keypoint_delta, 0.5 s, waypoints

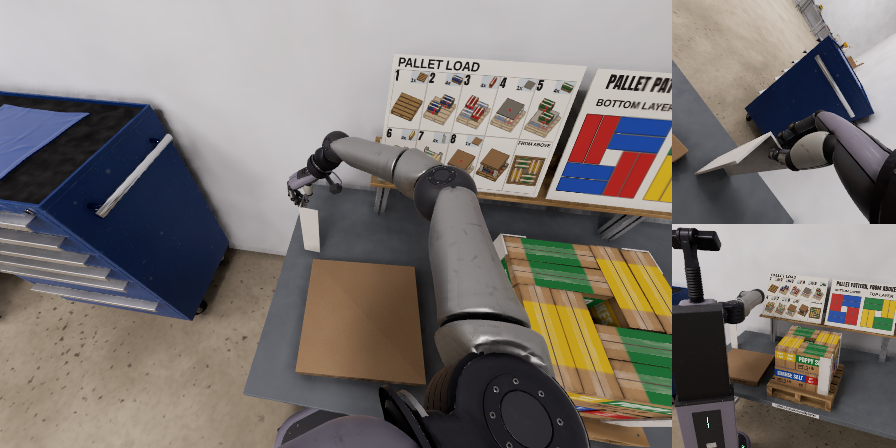R -94 562 503, 0 100 0, -100 0 1, 0, tips 13 34 104, 18 47 105, 3 45 105, -10 42 102. Base. Head -23 53. Camera 787, 0 80 60, 100 0 0

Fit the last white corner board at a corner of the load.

R549420450506500502498500498t500512496i499493497m500496498r500499500 B500500500
